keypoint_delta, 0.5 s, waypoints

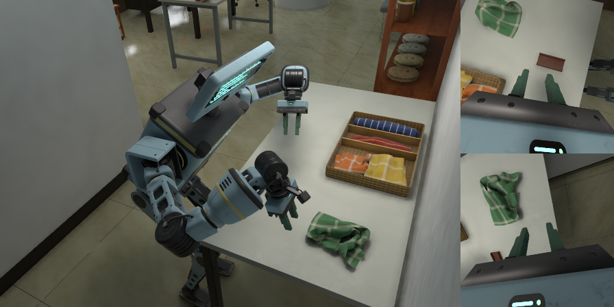R 121 822 757, 27 96 -1, -49 13 -86, 36. L 182 822 1214, -10 81 -58, -91 16 37, 35. Base. Camera 1825, -4 60 80, 100 7 0

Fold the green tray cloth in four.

R618552640457512499450502502 L500500500500500500500499500 B500500500
